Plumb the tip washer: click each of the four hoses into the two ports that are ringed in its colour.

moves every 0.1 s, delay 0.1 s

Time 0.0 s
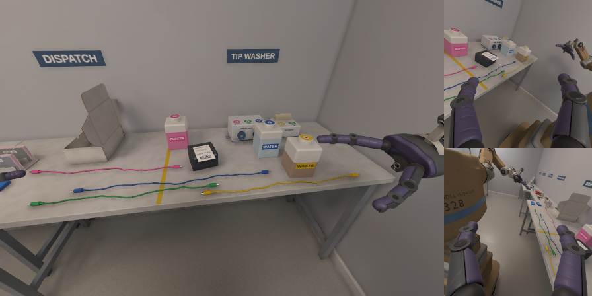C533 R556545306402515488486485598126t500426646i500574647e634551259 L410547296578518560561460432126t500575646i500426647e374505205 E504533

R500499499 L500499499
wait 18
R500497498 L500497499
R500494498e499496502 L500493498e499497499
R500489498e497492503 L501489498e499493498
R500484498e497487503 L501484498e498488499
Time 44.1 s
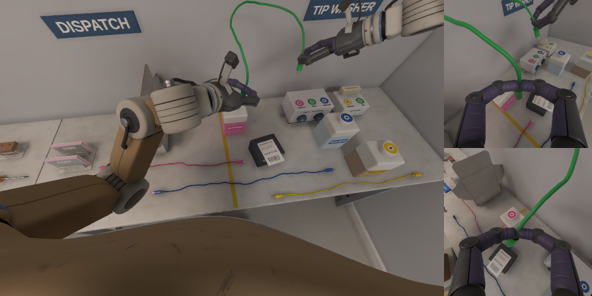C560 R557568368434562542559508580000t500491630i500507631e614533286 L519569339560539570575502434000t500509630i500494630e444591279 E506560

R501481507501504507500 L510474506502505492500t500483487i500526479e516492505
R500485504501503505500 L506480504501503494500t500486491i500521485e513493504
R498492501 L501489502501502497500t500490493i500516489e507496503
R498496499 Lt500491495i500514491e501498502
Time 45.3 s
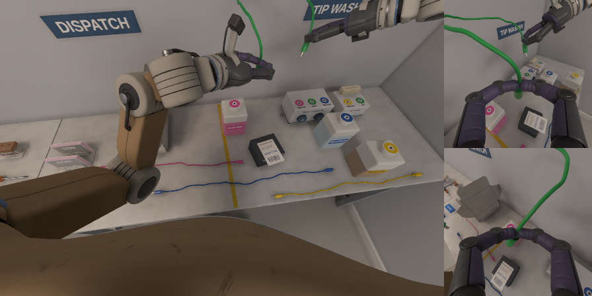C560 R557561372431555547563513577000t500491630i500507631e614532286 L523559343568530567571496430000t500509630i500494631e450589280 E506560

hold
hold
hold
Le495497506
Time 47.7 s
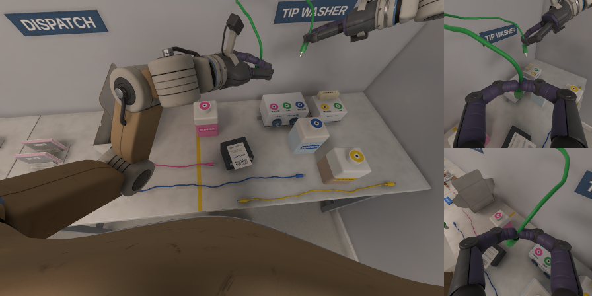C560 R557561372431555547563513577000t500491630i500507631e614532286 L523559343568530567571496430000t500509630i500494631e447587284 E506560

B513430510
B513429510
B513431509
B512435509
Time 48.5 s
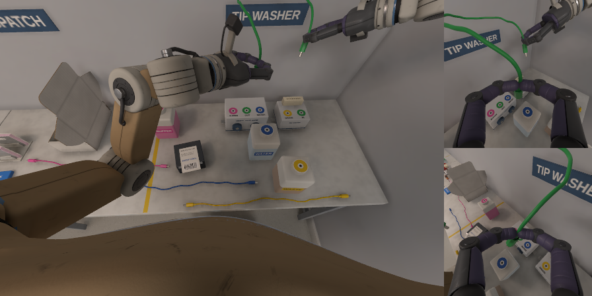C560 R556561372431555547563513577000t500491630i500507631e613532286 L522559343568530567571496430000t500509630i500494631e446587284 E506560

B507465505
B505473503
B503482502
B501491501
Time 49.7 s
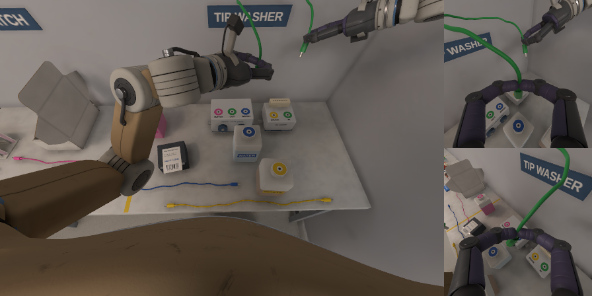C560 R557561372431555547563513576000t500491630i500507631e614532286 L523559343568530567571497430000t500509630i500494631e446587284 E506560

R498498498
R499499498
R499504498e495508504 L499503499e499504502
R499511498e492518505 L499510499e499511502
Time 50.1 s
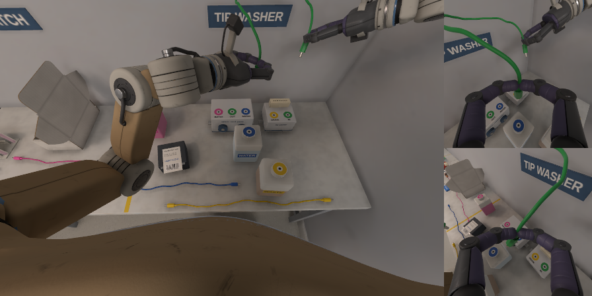C560 R557561372431555547563513576000t500491630i500507631e614532286 L523559343568530567571496430000t500509630i500494631e446587284 E506560

R498519498e492526506 L498518499e498519501
R498523498e493529505 L498523498e493523501
R498525498e493529504 L498525498e492524501
R498524498e494527504 L498524498e495523501
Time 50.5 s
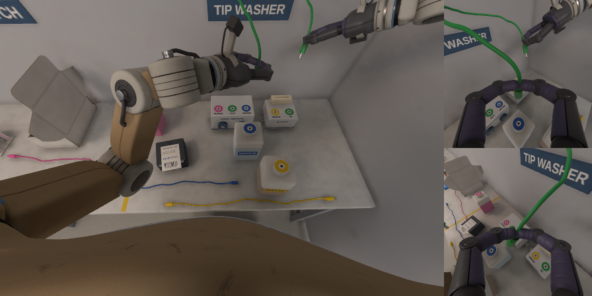C560 R557562372431555547563513576000t500491630i500507631e612536287 L523560343568530567571496430000t500509630i500494631e445588284 E506560

R499522498e494525504 L498522499e497522501
R499519498e495523504 L499519499e500520501
R498519498e495523504 L499519499e500520501
R498519498e495522504 L499519498e500520502
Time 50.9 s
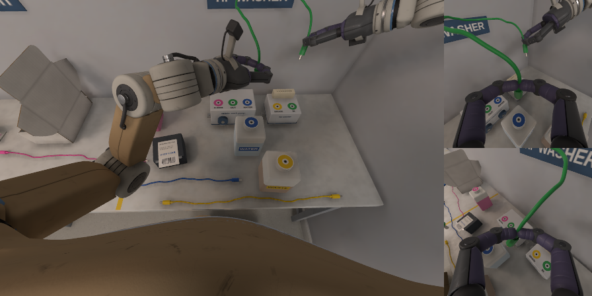C560 R557562372431555547563513576000t500491630i500507631e611538287 L523561342568530567571496430000t500509630i500494631e443588283 E506560

R498521498e495524504 L498520498e500521502
R498519498e495523504 L498518499e502520502
R499514498e494519504 L499514499e508518503
R499508498e494513505 L499508499e509512503
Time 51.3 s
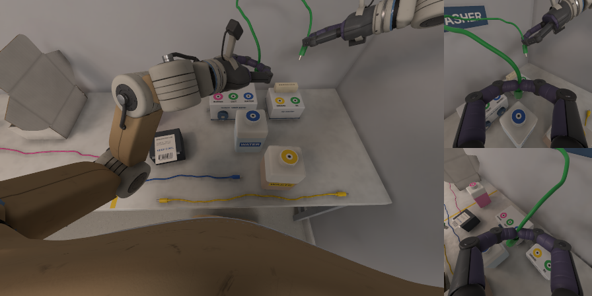C560 R557562371431555547563513576000t500491630i500507631e610540288 L523560342568530567571496430000t500509630i500494631e444588283 E506560

hold
hold
R498498498
hold
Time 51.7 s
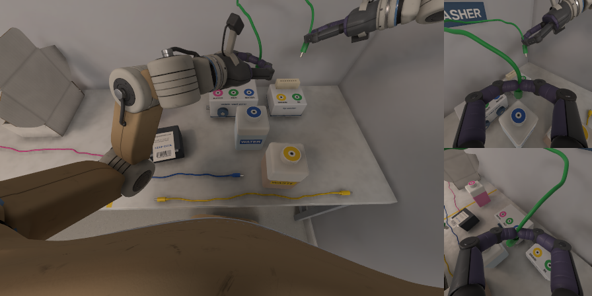C560 R557560371431555547563513576000t500491630i500507631e609539289 L523559342568530567571496430000t500509630i500494631e447587284 E506560

hold
hold
hold
hold
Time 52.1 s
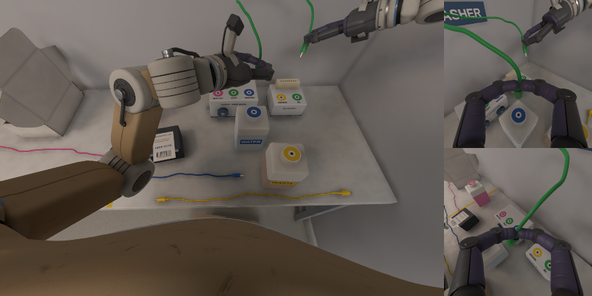C560 R557561371431555547563513576000t500491630i500507631e609539289 L523559342568530567571496430000t500509630i500494631e446587284 E506560

R502505501502502499500 L497504507499501500500
R507513506503503498500 L495511518499502501500
R513522510505505497500 L494517529498502501500
R516528513507506495500 L492520537497502501500
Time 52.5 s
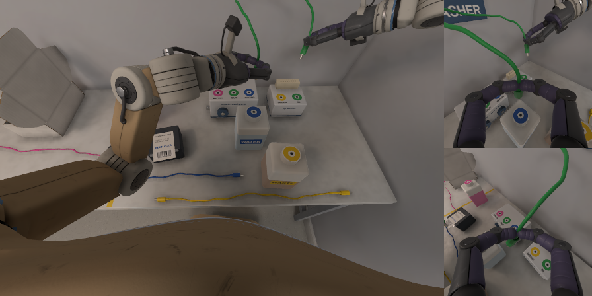C560 R559563373433555550565511575000t500491630i500507631e609541288 L522561346568531566570496429000t500509630i500494631e444587285 E506560

R518530513508507495500 L491522539497501501500t500490494i500516490
R518531514508508495500t500510494i500484490 L490524539498500501500t500488492i500518487
R518532513508509495500t500509495i500486491 L491525538498499502500t500486491i500521485e490491511
R517534512509509494500t500510494i500484490 L490527537498498502500t500485489i500523482
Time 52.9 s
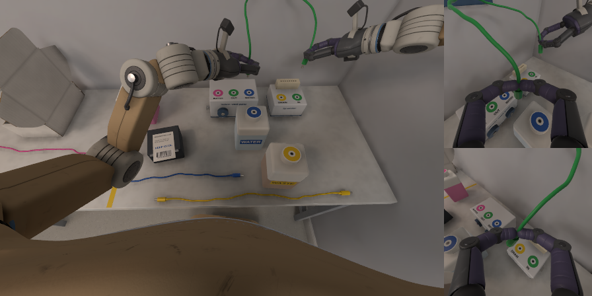C560 R567576380442553562572499569000t500491630i500507631e612551284 L520571362569535563569494428000t500509630i500494631e439585288 E506560

R517535511509509493500t500511492i500482487e502524487 L490529535498497503500t500483488i500525480
R516536510510509493500t500513491i500479485e501523488 L490532532498497503500t500482486i500527477
R515539509510509493500t500515489i500477482e496527487 L491536528499497504500
R511540506510509493500t500516488i500475480e491529488 L492538522499497504500
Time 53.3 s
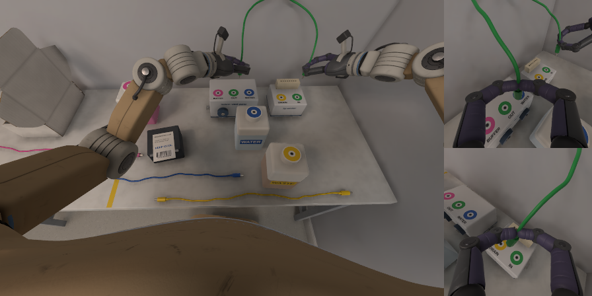C560 R575594386457548576580482557000t500491630i500507631e613564277 L515586379565541564572495431000t500509630i500494631e437581292 E506560

R507536503509509494500t500518487i500473477 L494535515500497503500
R504530500508508495500 L496530509500498503500
R502520499506505496500 L497523503500498502500
R500514498504503497500 L498516500t500485489i500524482
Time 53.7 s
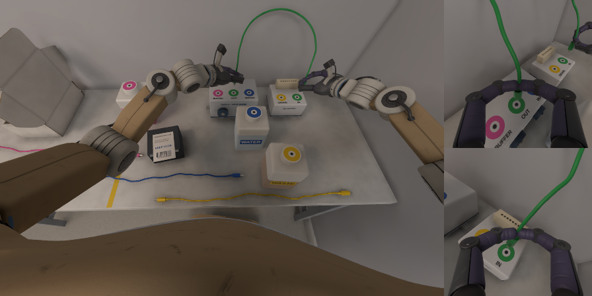C561 R579607388468543585584470546000t500491630i500507631e610572273 L513600385561544566574498433000t500509630i500494631e438580293 E506560

R499506498502502499500t500516488i500474479 L498507499t500488492i500519487
Rt500513491i500479484 L499501499t500491495i500515491
Rt500509494i500483489
Rt500508495i500485491 Lt500491494
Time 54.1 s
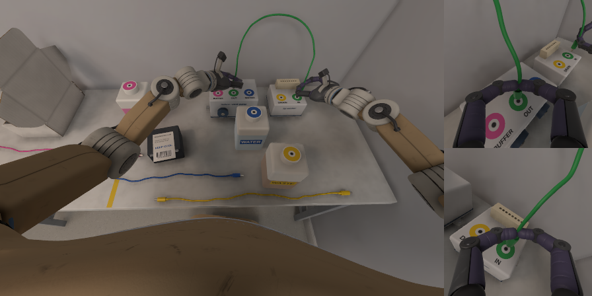C560 R580612388472540587584467543000t500491630i500507631e609575271 L513605386560544566575498434000t500509630i500494631e438581292 E506560

hold
hold
hold
R499497499 L500498499
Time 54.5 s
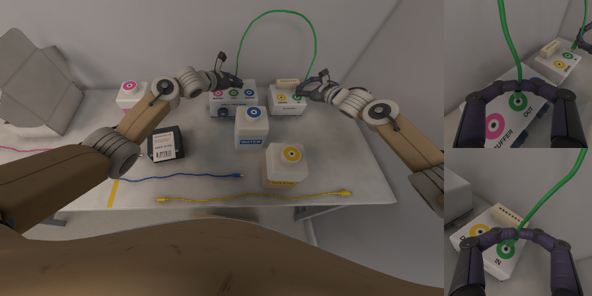C560 R580612388472540587584467542000t500491630i500506631e609575271 L513604386560544566575498434000t500509630i500494631e438581292 E506560

hold
hold
hold
hold
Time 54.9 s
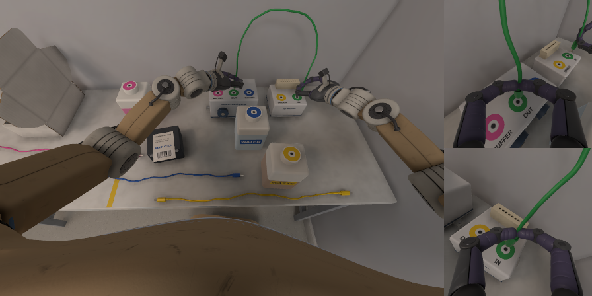C560 R580611388472540587584467542000t500491630i500506631e609575271 L513604386560544566575498434000t500509630i500494631e439581292 E506560

hold
hold
R500507500 L497504498
R501514502 L496510497
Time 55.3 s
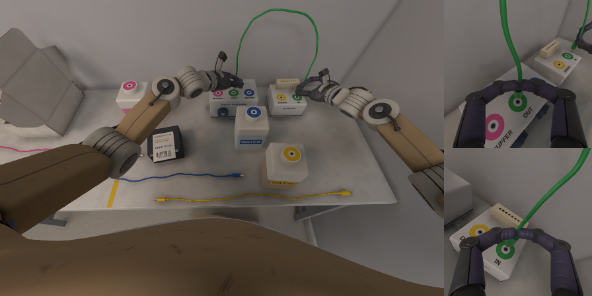C560 R580612388472540587584467542000t500491630i500507631e608575272 L513604386560544566575498434000t500509630i500494631e439581292 E506560

R500514501 L496511498
R500508499 L498508499
R499505498 L499506498
R499504498500501500500 L499504498
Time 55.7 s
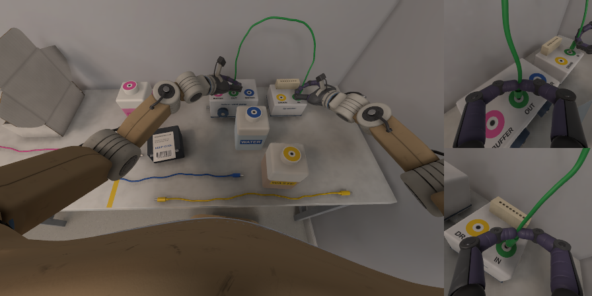C561 R580617389472540587584467543000t500491630i500506631e606576272 L513609386560544566575498434000t500509630i500494631e439582291 E506560

R498502498498503505500 L499502499500500501500
R499502498496505511500t500510494i500484490 L499502499
R499502498495507515500t500512492i500482487 L499502499t500489492i500517488
R499502498495507515500t500513491i500479485 L499503499500501500500t500487491i500520486
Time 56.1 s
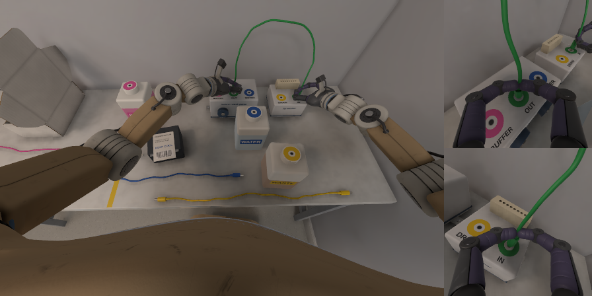C560 R580618389472540587588474540000t500491630i500507631e605577273 L513610386560545567575499434000t500509630i500494631e439582291 E506560

R498502498495507514500t500515489i500477482 L499503500501501501500t500485489i500522483
R498504498496506514500t500516488i500475479 L499504500t500484488i500524481
R498507498497504509500t500518487i500472477 L498508499t500482487i500526478
R498511497 L498512498t500482486i500527477
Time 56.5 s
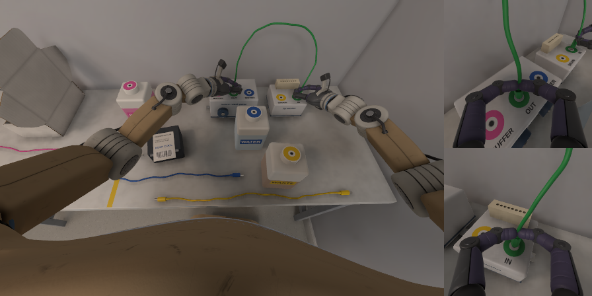C560 R580619389472540587595496532000t500491630i500507631e603579273 L513611387560544567574500433000t500509630i500494631e439582292 E506560

R498512497 L497515497
R499515497 L497516497
R500516497 L497517498
R500516497 L498517499i500527478
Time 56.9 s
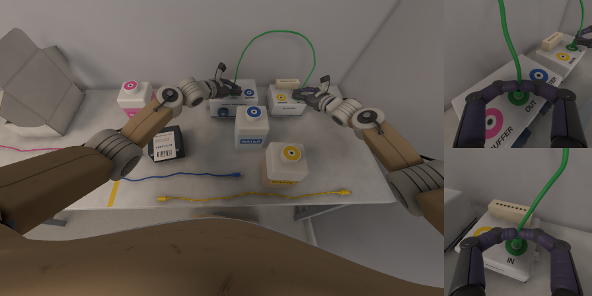C560 R580621390472539588595499531000t500491629i500507631e601579275 L513613387561543567574500433000t500508629i500494630e440582293 E506560

L497518499
Li500527479
hold
hold
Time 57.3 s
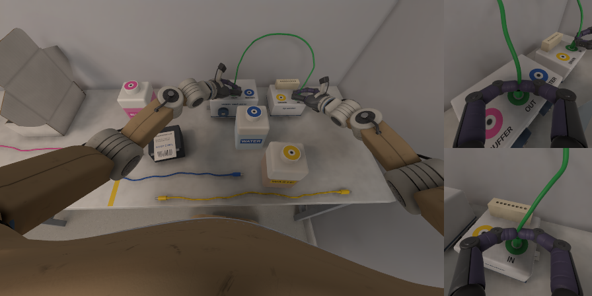C560 R580622391472539588595499531000t500491629i500507631e601579276 L513613388561543567574500433000t500508629i500494630e441582293 E506560

hold
hold
hold
hold
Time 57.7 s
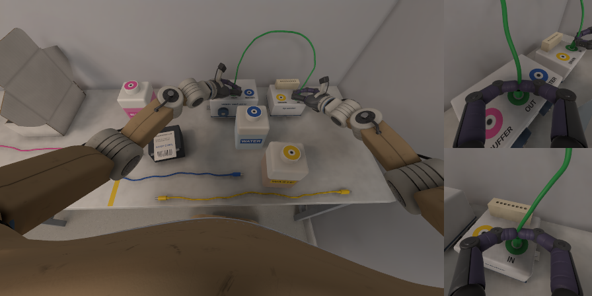C560 R580622391472539588595499531000t500491629i500507631e601579276 L513613388561543567574500433000t500508629i500494630e441582293 E506560

hold
hold
hold
hold
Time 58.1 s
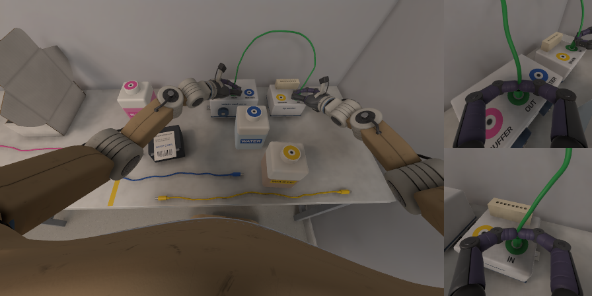C560 R580622391472539588595499531000t500491629i500507631e601579276 L513613388561543567574500433000t500508629i500494630e441582293 E506560

hold
hold
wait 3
L497520498
L497522498
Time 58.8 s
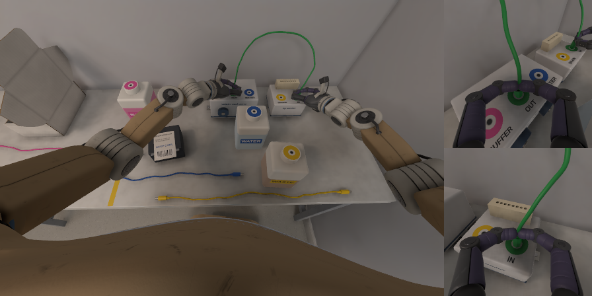C560 R580622391472539588595499531000t500491629i500507631e601579276 L513613388561543567574500433000t500508629i500494630e441582293 E506560

hold
Lt500482488
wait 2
L496523498
L496525498
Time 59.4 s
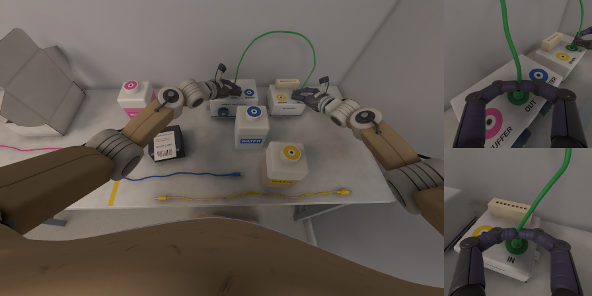C560 R580622391472539588595499531000t500491629i500507631e601579276 L513613388561542567574501433000t500508629i500494630e441582293 E506560

hold
hold
hold
hold
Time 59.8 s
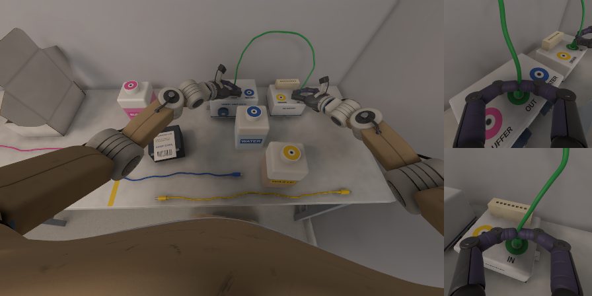C560 R580622391472539588595499531000t500491629i500507631e601579276 L513614388561542567574500433000t500508629i500494630e441582293 E506560

hold
R500507498 L497513498
R500501498 L498505499
R500496499 L499498499
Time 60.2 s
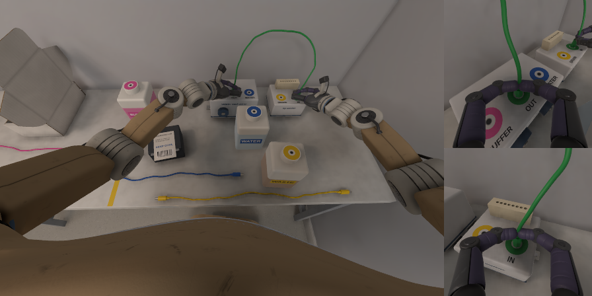C560 R580622390472540587595499531000t500491629i500507631e601579275 L513614387560544567574500433000t500508629i500494630e441582293 E506560

R500493499 L498493499t500482487e496498503
L498494498i500527478
hold
Lt500485489i500523482
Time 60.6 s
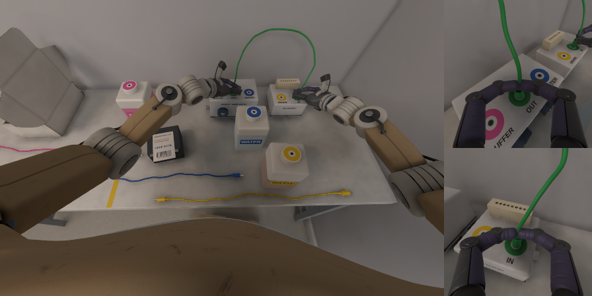C561 R580621389472541587595499531000t500491630i500507631e602579272 L513612386560545566574500433000t500508630i500494630e439581291 E506560

R498495498 Lt500488492i500519487
L499497498t500490493i500517489
Lt500488491i500520486
L499497498t500486490i500522484
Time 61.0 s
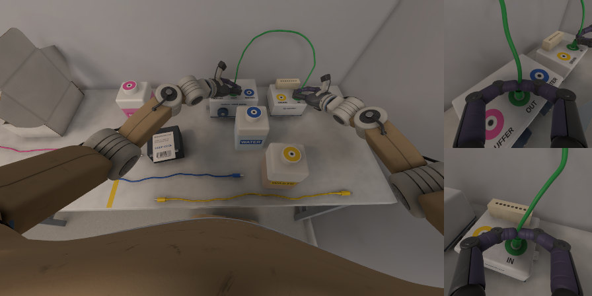C561 R580620388472541587595499531000t500491630i500507631e602579272 L513612386560545566574500433000t500509630i500494631e439582291 E506560

R499496498t500517487i500473477 Lt500485489i500522483
R499497498t500511491i500481485 L498498498t500491493i500515489
R499499498t500502497i500496495 Lt500499497i500502496
Rt500489500i500512499 Lt500511500i500487500
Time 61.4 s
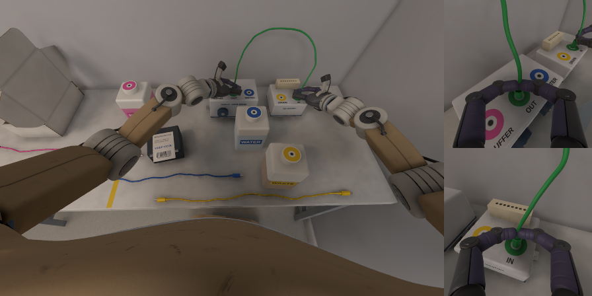C561 R580620388472541587595499531000t500491630i500507631e602579271 L513612386560545566574500433000t500509630i500494631e438582291 E506560

Rt500488500i500514499 L499499498t500512500i500485500
Rt500488500i500515500 Lt500512500i500485500
Rt500495501i500507501 Lt500504500i500493500
Rt500500501i500501500 Li500499500
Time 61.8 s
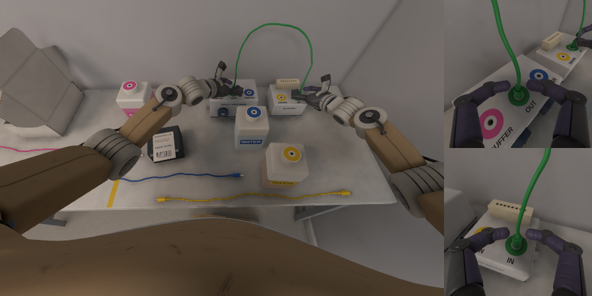C560 R580620389472540587595499531025t500479630i500520630e602579272 L513612386560545566574500433025t500522630i500480630e439582291 E506560

Rt500502500i500498500 Lt500498500
hold
hold
hold
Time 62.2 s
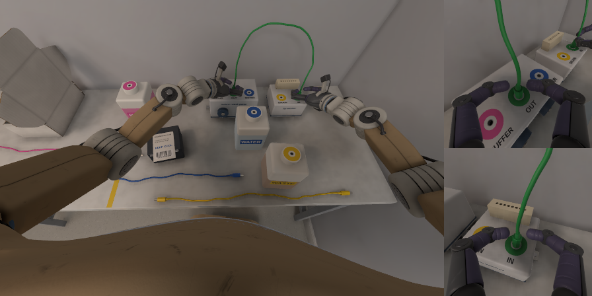C560 R580621389472541587595499531023t500480630i500520630e602579272 L513612386560545566574500433023t500520630i500480630e439582291 E506560

R502494489t500497500i500502500e510500493 L492493491t500502500i500498500
R504488479 L484487485
R500481473498501499500t500498500 L477478485499498501500
R494476474496502498500 L473469491498497502500
